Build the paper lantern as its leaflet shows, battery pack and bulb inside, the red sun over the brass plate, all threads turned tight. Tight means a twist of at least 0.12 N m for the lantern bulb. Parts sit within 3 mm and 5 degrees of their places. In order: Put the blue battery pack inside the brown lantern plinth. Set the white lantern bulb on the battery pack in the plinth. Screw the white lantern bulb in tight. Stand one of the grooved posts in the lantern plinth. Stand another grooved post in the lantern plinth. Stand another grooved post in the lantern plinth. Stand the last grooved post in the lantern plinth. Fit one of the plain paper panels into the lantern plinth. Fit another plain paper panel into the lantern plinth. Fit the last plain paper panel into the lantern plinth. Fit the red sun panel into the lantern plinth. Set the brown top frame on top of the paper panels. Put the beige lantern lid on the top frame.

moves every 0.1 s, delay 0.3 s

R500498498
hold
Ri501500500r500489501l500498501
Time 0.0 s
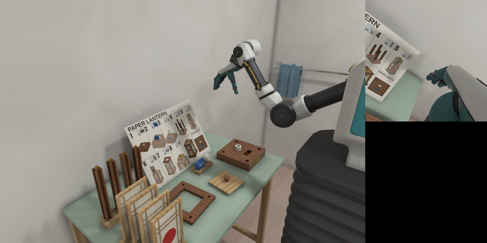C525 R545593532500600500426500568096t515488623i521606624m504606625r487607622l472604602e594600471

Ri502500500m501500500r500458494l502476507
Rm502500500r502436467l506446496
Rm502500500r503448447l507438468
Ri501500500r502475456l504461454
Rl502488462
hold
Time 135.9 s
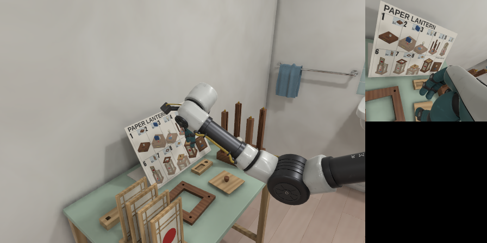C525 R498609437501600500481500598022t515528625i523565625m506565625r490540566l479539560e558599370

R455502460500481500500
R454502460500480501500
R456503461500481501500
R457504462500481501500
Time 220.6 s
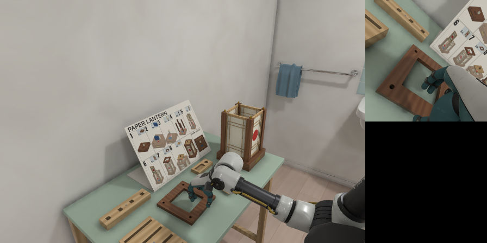C525 R507668429500600500420500561049t515515624i524579626m507579626r490540566l478539560e586630362

R500512499t500507500i500495500m500494500
R500510499
R500506499i500494500m500494500
Rt500505500i500494500m500494500
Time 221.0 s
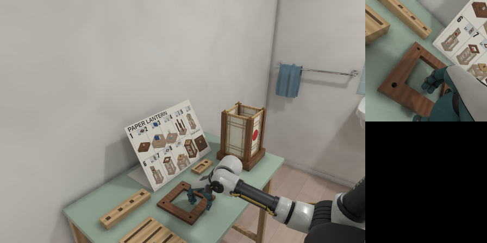C525 R507673429500600499420500561049t515515624i524579626m507579626r490540566l478539560e585630362

Rt500504500i500494500m500494500
Rt500504500i500493500m500494500
Rt500501499i500498499m500498499
Rt501516496i499492498m499492497r500500499l501500499
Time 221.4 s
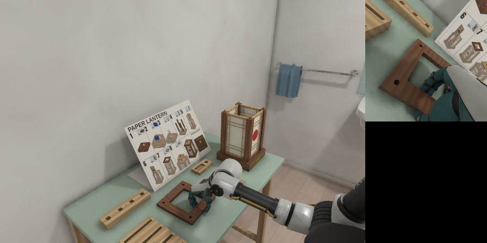C525 R507675429500600499420500561034t515523625i524571626m507571626r490540566l478539560e585630361

Rt503532489i498485495m499485494r500500497l501500497
Rt505542482i497479493m499480491
Rr500500497
Ri498479493m499479491r500500497l501500497
hold
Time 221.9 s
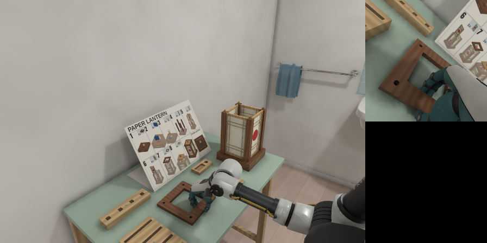C525 R507675429500600499420500561029t515524624i524569625m506569625r490540564l479539558e585630361

Rr500500497
R500496499r500501497l500500498
R500493499
R500486499
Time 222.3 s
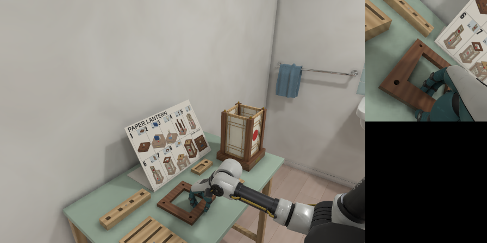C525 R507675429500600499420500561029t515525624i524568625m507569625r490540561l479539555e585630361

R501478501500502500500r500501498l500501498
R504467505500505500500
R509457511501510500500
R513448516501515500500r499501499l500501499
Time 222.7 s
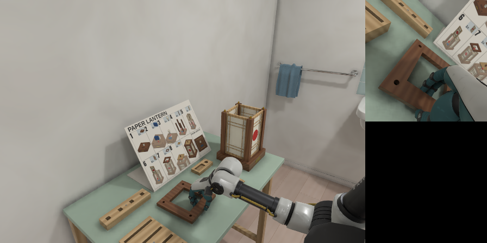C525 R507673429500600499421501561029t515525624i524569625m507569626r490541558l479539553e586630362

R516445521500519500500
R517444523500521500500
R517446524500521500500
R516446525501521500500
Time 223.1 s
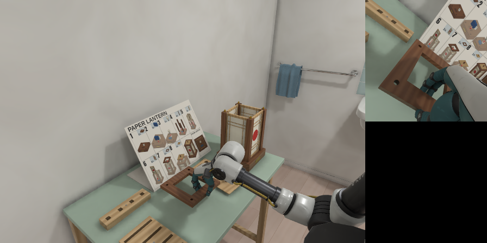C525 R511657434500600500431500572029t515525624i524569625m507569626r490542556l478541551e586629365

R516447525500521500500
R515448526500521499500
R513448527500521499500
R512449529501521499500
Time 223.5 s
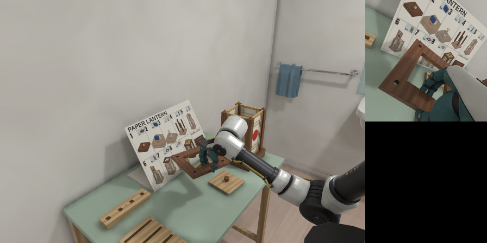C525 R517636444500600499454500589029t515525624i524569625m507569626r490542556l478541551e585624376

R511450531501522500500
R511454533501522500500
R511457534501521500500
R513461536501521500500
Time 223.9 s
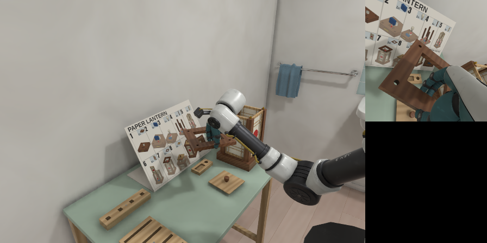C525 R523617455500600499481501598029t515525624i524569625m507569626r490542556l478541551e578616387

R515468537501521500500
R519476539501522499500
R524483540501522499500
R528491539501521500500
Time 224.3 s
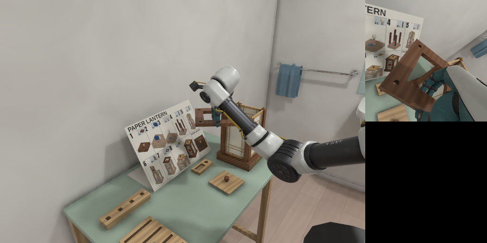C525 R527602469499600499509501600029t515525624i524569625m507569626r490542556l478541551e569604397

R533496540501521500500
R535502538501520500500
R537505537501520500500
R534509532501518500500
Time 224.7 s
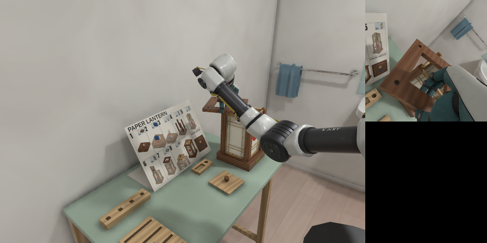C525 R536597485499600499538501593029t515525624i524569625m507569626r490542556l478541551e565591404

R528510525502514499500
R518510516502509499500
R511508508501506499500
R505505503501503500500
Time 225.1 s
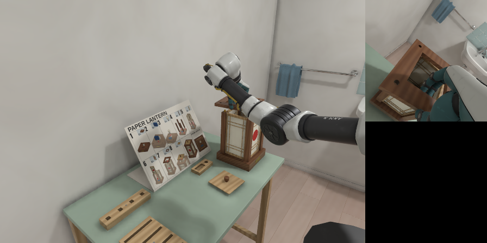C525 R550600499499600498560502580029t515525624i524569625m507569626r490542556l478541551e566581410

hold
hold
hold
hold
